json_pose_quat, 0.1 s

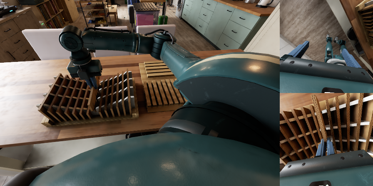R 479 -162 114, 0 0 -100, -63 -78 0, 7. L 318 243 295, 0 0 -100, 0 -100 0, 110. Base. Head -46 49. Camera 84 -56 469, 46 -47 -75, -72 -70 0
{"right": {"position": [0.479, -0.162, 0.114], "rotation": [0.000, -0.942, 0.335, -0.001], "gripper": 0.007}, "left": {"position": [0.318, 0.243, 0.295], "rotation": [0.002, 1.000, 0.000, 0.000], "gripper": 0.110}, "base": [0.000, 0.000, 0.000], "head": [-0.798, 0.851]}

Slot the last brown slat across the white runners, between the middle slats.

{"right": {"position": [0.479, -0.162, 0.112], "gripper": 0.000}}
